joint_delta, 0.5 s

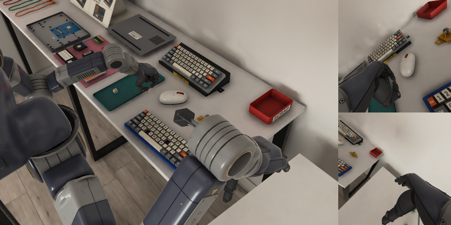R joints 96 76 -39 99 85 -105 -6, 333 -490 366, 0 0 -100, 100 0 0, 96, tips 15 -12 123, 21 106 124, 4 106 125, -13 107 122, -28 104 102. L joints 31 36 -59 88 12 -73 31, 567 133 63, 1 0 -100, -100 2 -1, 3, tips 18 -33 107, 18 -58 108, 7 -45 63, -10 -42 56, -22 -41 51. Torso joints 622. Base. Camera -2 -676 920, 44 55 -71, 74 -67 -5

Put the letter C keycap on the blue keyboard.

R499501500500500500501500 L384404434618343381678497t501494497i501507497m500500500r500501500l501501501 B500500500
